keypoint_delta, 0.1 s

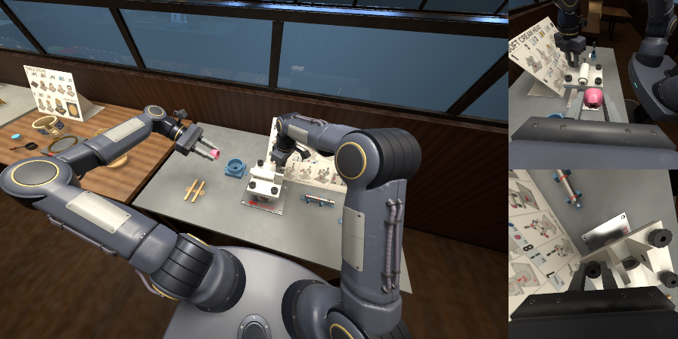R 115 572 453, 0 100 0, -64 0 -77, 26. L -150 462 430, 83 50 -24, -28 0 -96, 34. Base. Camera 743, 0 79 61, 100 0 0

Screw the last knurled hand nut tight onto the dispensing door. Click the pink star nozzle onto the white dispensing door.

R500500499523500486478500515 L500500500503500510497500489 B500500500
